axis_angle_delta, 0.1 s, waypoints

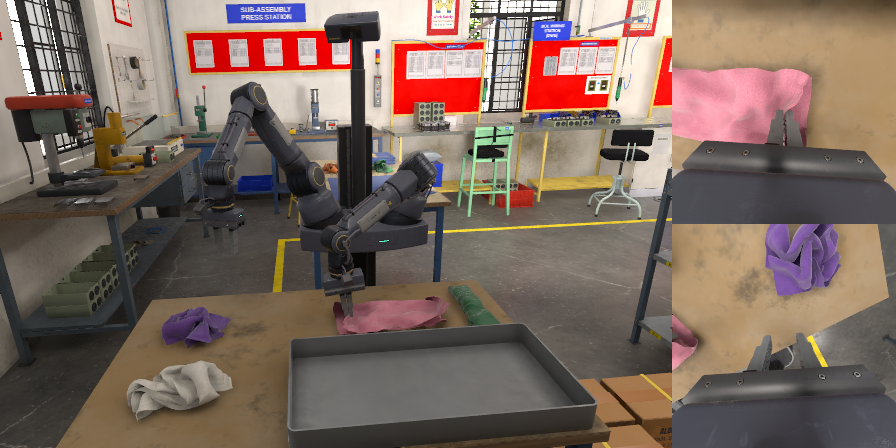R 399 -440 209, 0 0 -100, -42 -91 0, 35. L 504 -104 39, 0 13 -99, 1 -99 -13, 2. Base. Camera 1583 -213 665, -95 7 -32, 8 100 -3

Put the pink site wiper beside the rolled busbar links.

right position: 0.0 0.0 0.0
left position: -0.1 0.1 1.1; rotation: -1.00 -0.04 -0.09 1.3; gripper: 0.5
base: 0.0 0.0 0.0
